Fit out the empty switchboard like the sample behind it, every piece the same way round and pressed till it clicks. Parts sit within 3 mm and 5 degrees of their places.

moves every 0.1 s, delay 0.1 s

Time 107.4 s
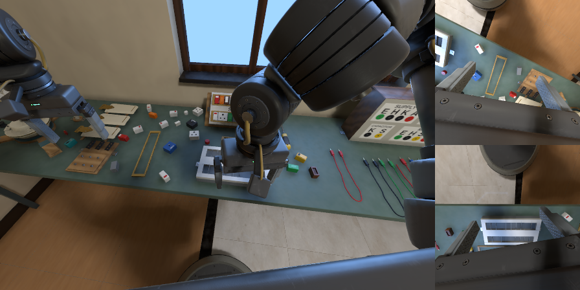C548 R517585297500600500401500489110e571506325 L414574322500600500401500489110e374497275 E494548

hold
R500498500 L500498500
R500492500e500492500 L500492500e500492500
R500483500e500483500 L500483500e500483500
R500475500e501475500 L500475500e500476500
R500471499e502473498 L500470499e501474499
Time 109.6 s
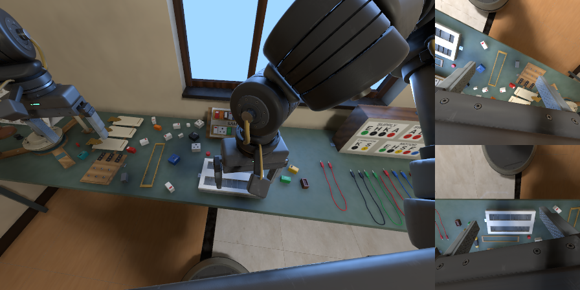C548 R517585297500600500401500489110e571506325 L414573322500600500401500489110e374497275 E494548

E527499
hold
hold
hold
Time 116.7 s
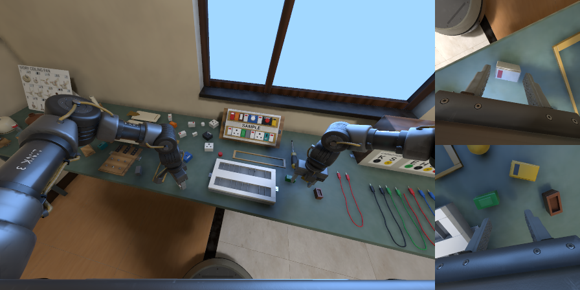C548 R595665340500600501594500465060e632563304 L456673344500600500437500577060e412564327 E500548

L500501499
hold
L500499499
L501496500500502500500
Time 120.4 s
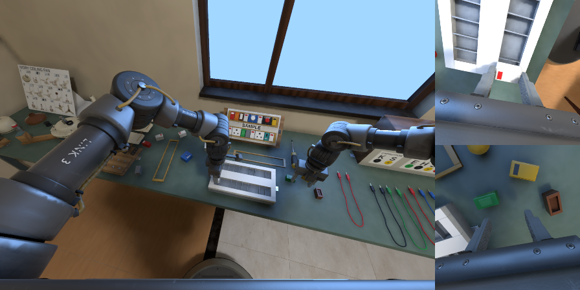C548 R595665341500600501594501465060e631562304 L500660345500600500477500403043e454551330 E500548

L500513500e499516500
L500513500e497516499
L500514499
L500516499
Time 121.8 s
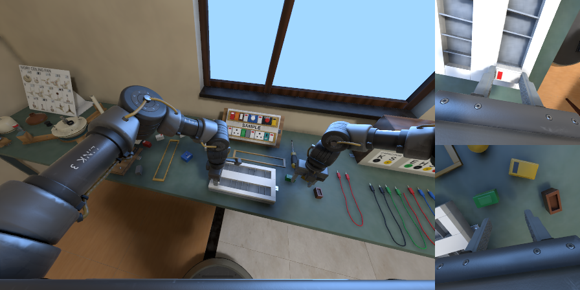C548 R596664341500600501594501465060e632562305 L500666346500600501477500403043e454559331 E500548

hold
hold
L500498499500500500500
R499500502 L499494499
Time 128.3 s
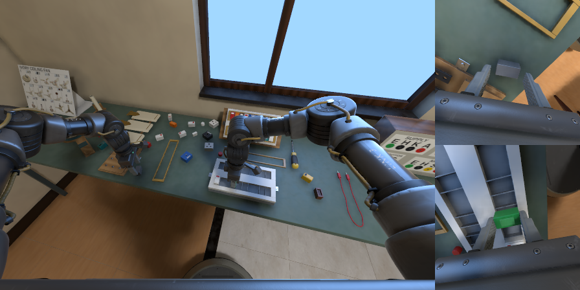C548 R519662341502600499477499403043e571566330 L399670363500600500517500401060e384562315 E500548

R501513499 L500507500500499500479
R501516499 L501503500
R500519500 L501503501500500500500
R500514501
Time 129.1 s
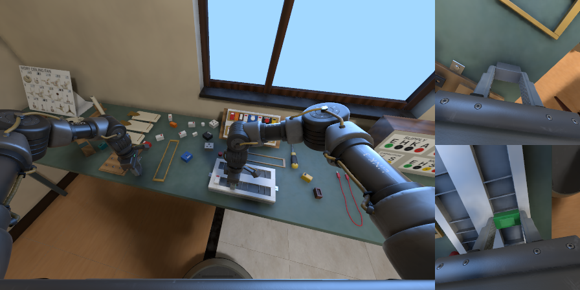C548 R519667342502600500477500403043e570570331 L399673363500600500517500402043e385565317 E500548

hold
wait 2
L500502504
L500502505
hold
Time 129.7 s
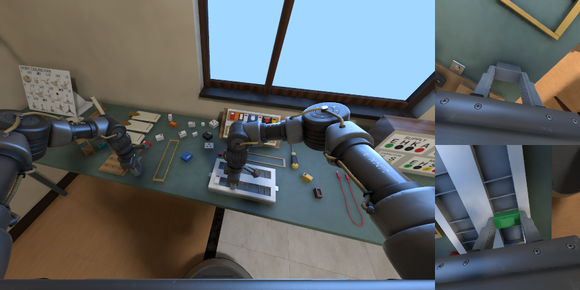C548 R519667342502600500477500403043e570570331 L399673363500600500517500402043e385565317 E500548

hold
hold
R500508500
R500501500499500500510
R500500500499500500507
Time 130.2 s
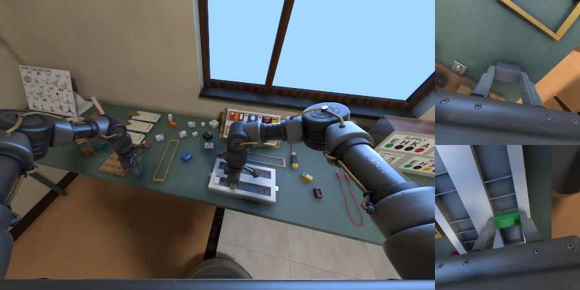C548 R519667342502600500477501403043e570570331 L399673364500600500517500402043e386566317 E500548

hold
L499502500
R499498500 L500501499
R500493500 L502497498
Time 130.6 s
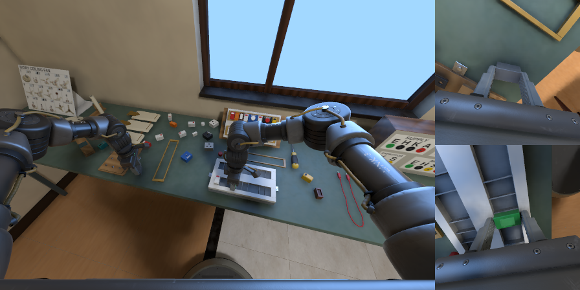C548 R519666341502600500477500403050e570570330 L399673363500600500517500402043e386565316 E500548

R500486500 L507489496500499500500
R503474497e505478503 L518475490500498500500
R507465493e510467503 L532465482500497500500
R516464483e520463501 L548464474500496500500
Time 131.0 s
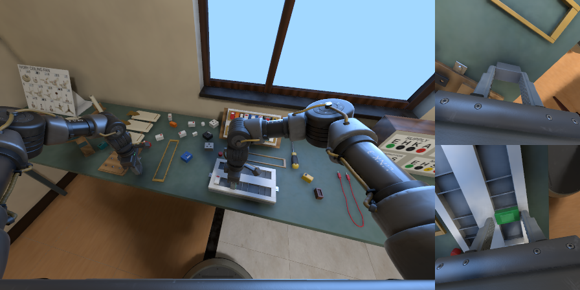C548 R520661340502600499477500403050e572566330 L402669361500600500519500402043e384562315 E500548

R525470474500500501500e529472499 L559469468500495500500
R530482468e534485496 L566476465499495500500
R530493469500500501500e535496494 L569480464499495500500
R522499477500500501500e525500495 L569482464499495500500
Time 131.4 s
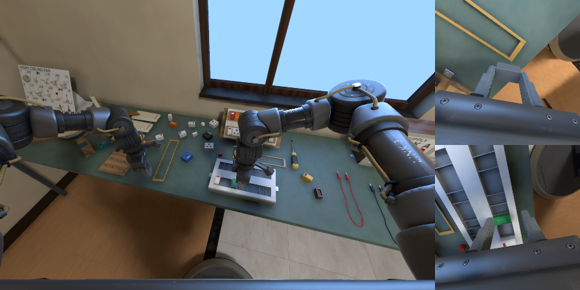C548 R528650332501600500477500403050e581555330 L423656351500600501525501403043e384555316 E500548

R513502486e514502497 L569484463499494500500
R505501494e505501499 L567485463500494500500
Re501498500 L564486465500494500500
L555490470499495499500
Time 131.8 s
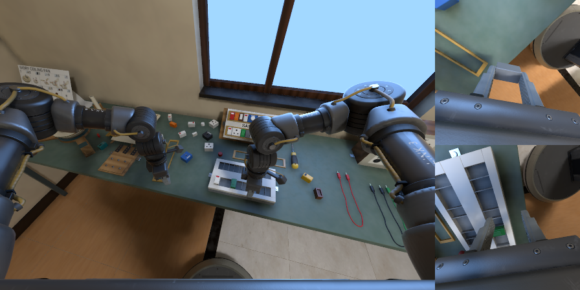C548 R534650325500600500477500403050e588555328 L449650336500600501532501405043e397553323 E500548

L544493476499496499500
L527496485
L514498492500499500500
L505500497
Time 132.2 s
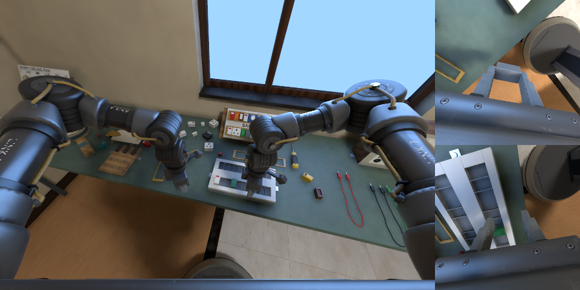C548 R533649325500600500477500403050e588554329 L467646327500600500537500407043e412552328 E500548

hold
hold
hold
hold
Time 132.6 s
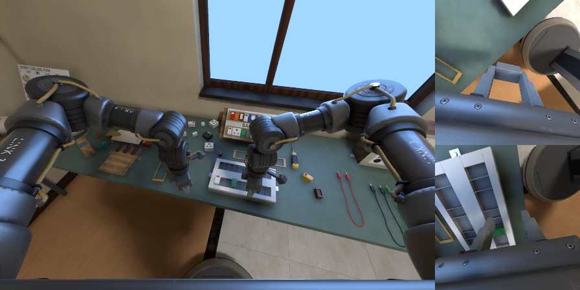C548 R534649325500600500477500403050e588554328 L469646326500600500537500407043e414552329 E500548

hold
L499499498
hold
L500499498
hold
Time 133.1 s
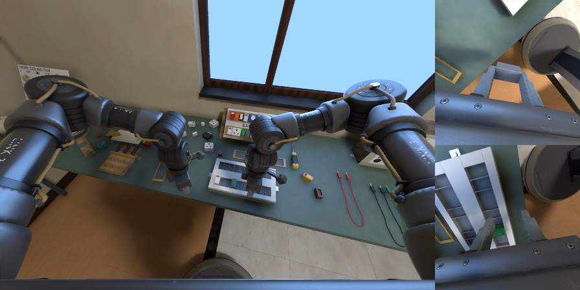C548 R534649325500600500477500403050e588554328 L469646325500600500537500407043e414552329 E500548

hold
hold
B501500501
B507500507
B518500517
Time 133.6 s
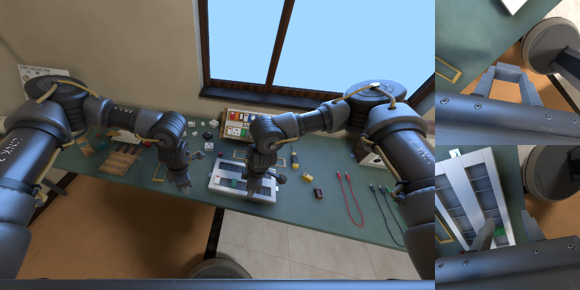C548 R534649325500600500477500403050e588554329 L469646325500600500537500407043e414552329 E500548

B531501529
R498502504 L498502504 B541501540
B550502548
B558503555
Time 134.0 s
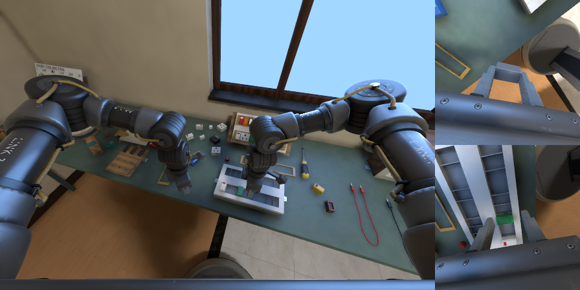C548 R533649326500600500477500403050e587554329 L468646326500600500537500407043e413552330 E500548

B564504561
L499500500 B566504562
R499500501 B567504563
B567504562
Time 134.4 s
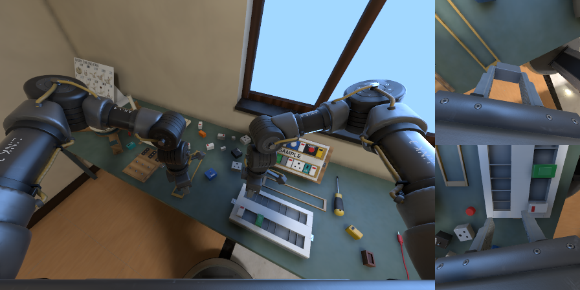C548 R533649325500600500477500403050e587554329 L468646325500600500537500407043e413552329 E500548

B564504560
B559503555
B551502547
B542502539
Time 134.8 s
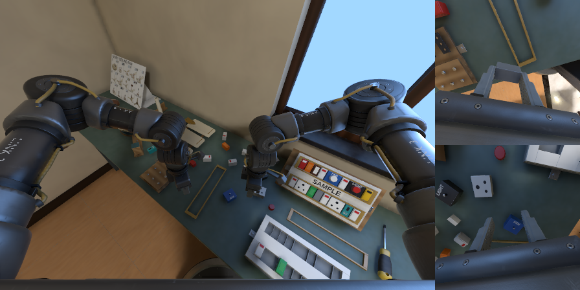C548 R533649325500600500477500403050e588554328 L468646325500600500537500407043e413552328 E500548

B532501531
B520501519
R501499497
L502498498 B501501498
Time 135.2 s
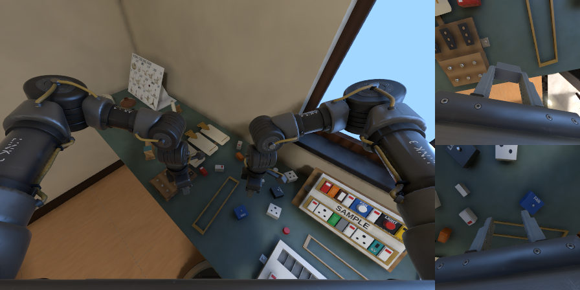C548 R534650325500600499477500403050e588554327 L469646325500600500537500407043e414552327 E500548

B497501488
B495501479
R501500501 B494501470
B493501461
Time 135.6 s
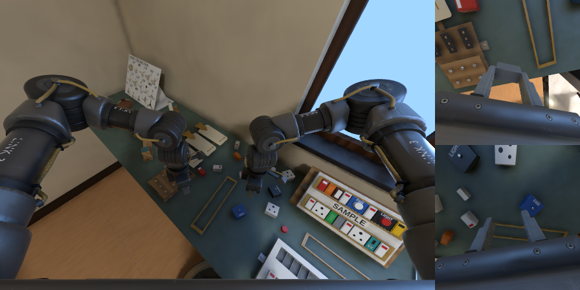C548 R534649325500600500477500403050e588554329 L469646326500600500537500407043e414552329 E500548

L501500499 B491501452
R501500499 B489501444
R502499498 L502499498 B488501439
B487501432
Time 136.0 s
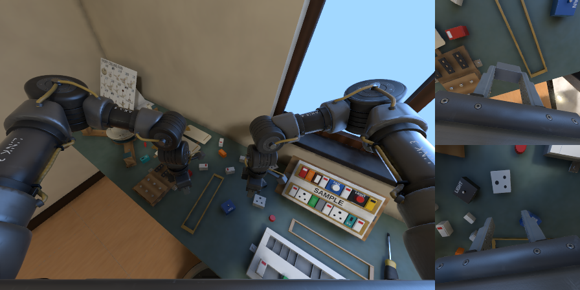C548 R534649325500600500477500403050e588554328 L469646325500600500537500407043e414552328 E500548

B486502427
B486502423
L501500500 B485502419
B485502417
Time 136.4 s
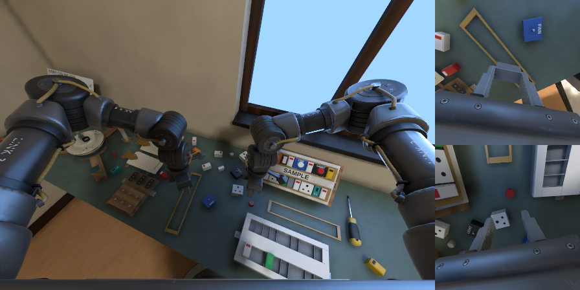C548 R534649325500600500477500403050e588554328 L469646325500600500537500407043e414552328 E500548

R500500499 B484502415
B484502415
R500500499 B484502417
B485502419
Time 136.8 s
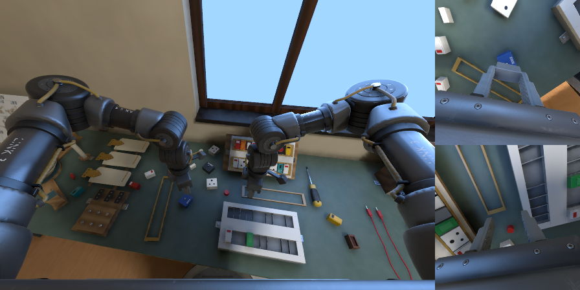C548 R534649325500600500477500403050e588554328 L469646325500600500537500407043e414552329 E500548

B486502421
B486502423
B487502429
B488502435
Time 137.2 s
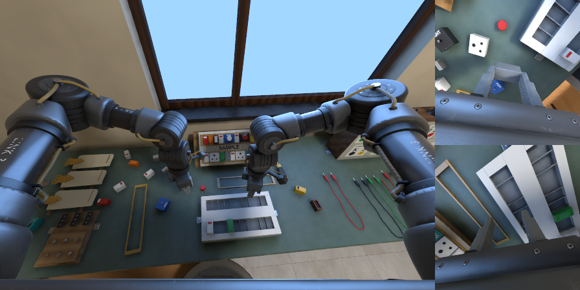C548 R534649325500600500477500403050e588554328 L469646325500600500537500407043e414552329 E500548

B490502442
L498500500 B491502447
B492502455
R499500501 B494502464
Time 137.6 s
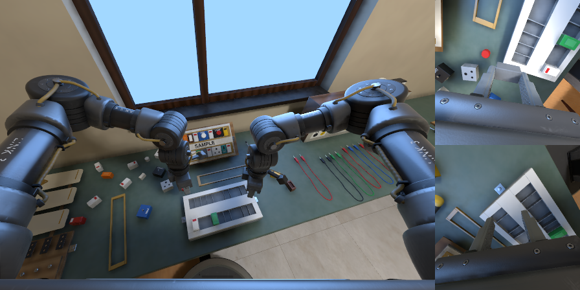C548 R534649325500600500477500403050e588554329 L469646326500600500537500407043e414552329 E500548

B496501473
R498500500 L499500500 B497501481
L498500500 B499501489
R499500500
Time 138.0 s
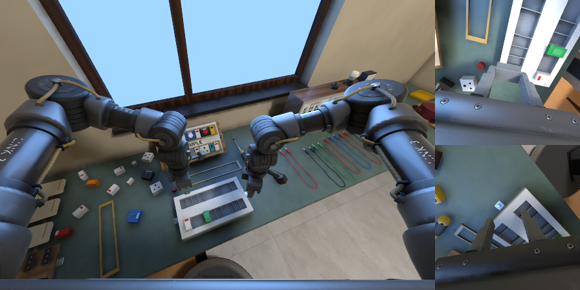C548 R534649325500600500477500403050e588554328 L469646325500600500537500407043e414552329 E500548

hold
hold
hold
hold
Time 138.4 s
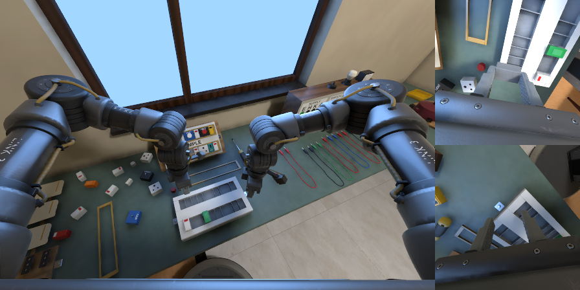C548 R534649325500600500477500403050e588554328 L469646325500600500537500407043e414552329 E500548

hold
hold
R503500499 L502500498 B500500500
R508500497500499500500 L507501495e510495502
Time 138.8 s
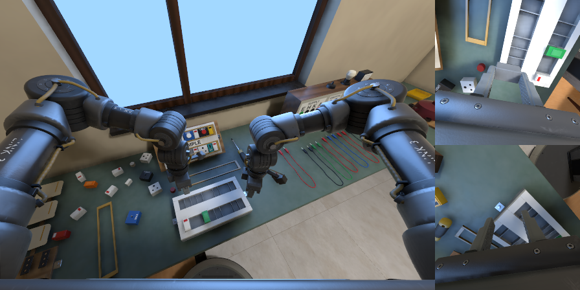C548 R534649325500600500477500403050e588554328 L469646325500600500537500407043e414552329 E500548

R522500493500496500500 L518505487e523493505
R537500488500494500500 L529509479e537499506
R555500482500492500500 L541514469
R567500478500490500500 L548518464
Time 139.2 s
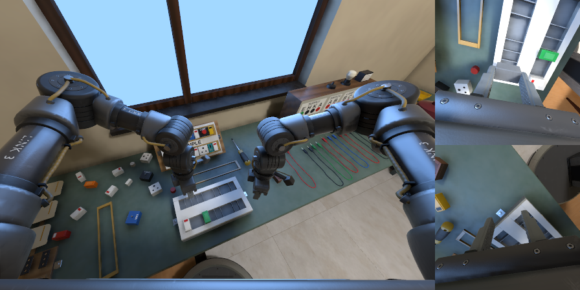C548 R544649322500600500483500402050e601554324 L477648320500600500537500407043e427552331 E500548

R575500476500488500500 L547519465
R577500475500488500500e576498451 L539517471
R576500474500488500500e574496443 L525512481
R572499475500489500500 L513508490
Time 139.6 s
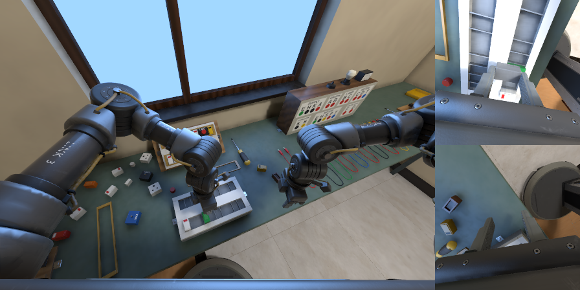C548 R568649314500600500496500400050e622554312 L491654308500600500537500407043e442559331 E500548

R561500479500490500500
R548500484500492499500 L500501499
R531500490500495499500 L499500500
R516500495
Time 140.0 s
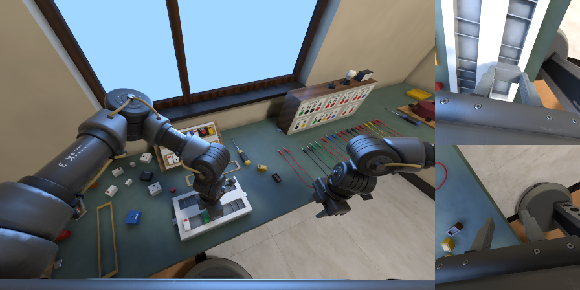C548 R593650306500600500509500400050e644553289 L495657306500600500537500407043e446561331 E500548

R506500499
hold
hold
hold
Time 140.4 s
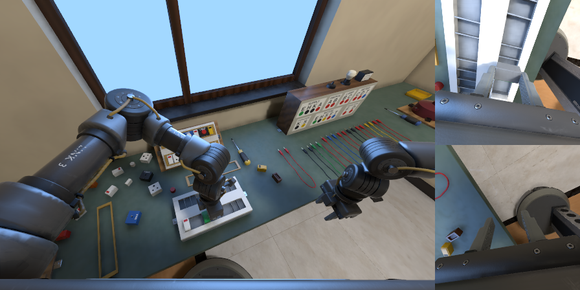C548 R597650304500600500511500401050e648554284 L495657306500600500537500407043e446561330 E500548

L500507500500500499490
L500514500501500498500
L499517500501500498500
L500514500
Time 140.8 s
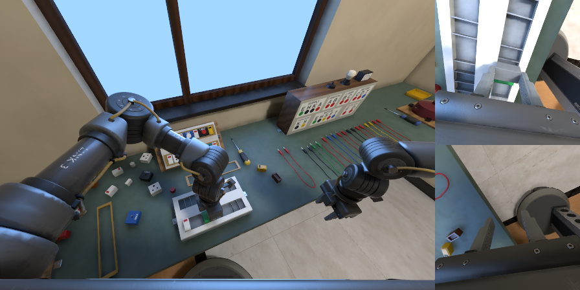C548 R597650304500600500511500401050e647554284 L495661306502600501537500407043e445565330 E500548

L500513500
R500500499 L500513500
L500514500
L500514500
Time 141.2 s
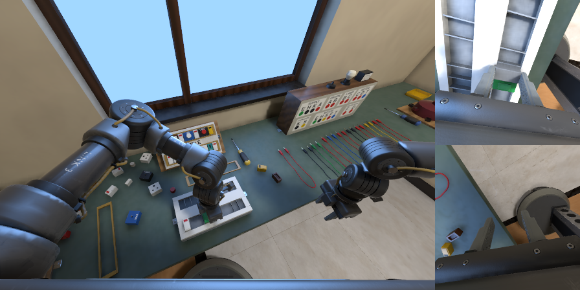C548 R597650304500600500511500401050e647554284 L495666306502600501537500407043e445569329 E500548

L500512500
L500514500
hold
hold
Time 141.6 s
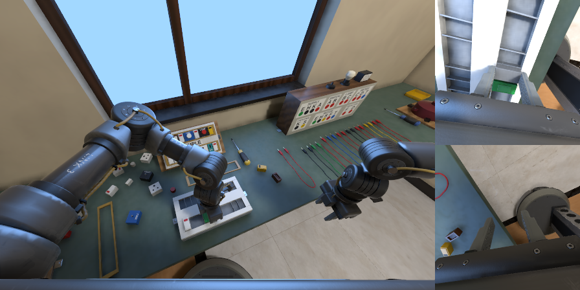C548 R597650305500600501511501401050e648554285 L495666307502600501537500407043e445570330 E500548

L499507500
L499501500500500500510
L499500500500500500507
hold
hold
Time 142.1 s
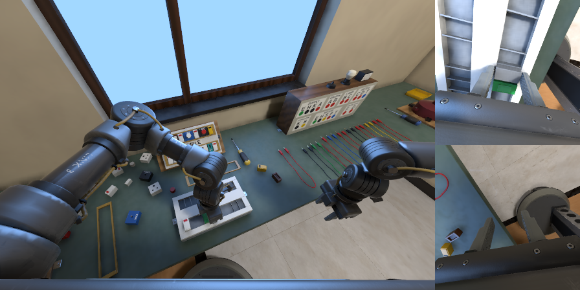C548 R597650304500600500511500401050e647554284 L495666306502600501537500407053e445569329 E500548

L500498499
L500494500
L500490500
L497484501500499500500
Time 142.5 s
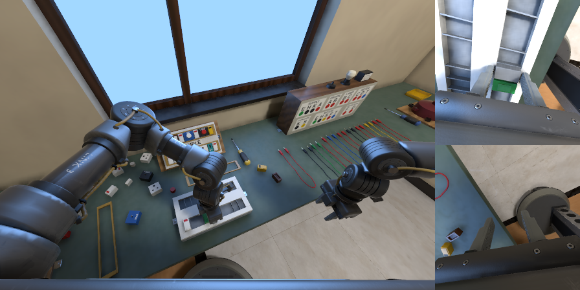C548 R597649304500600500511500401050e648554284 L495665306502600501537500407050e445569330 E500548

L492481501500497500500
L478486504500491500500
L463493507499485500510
L443499509499477500500e441494500
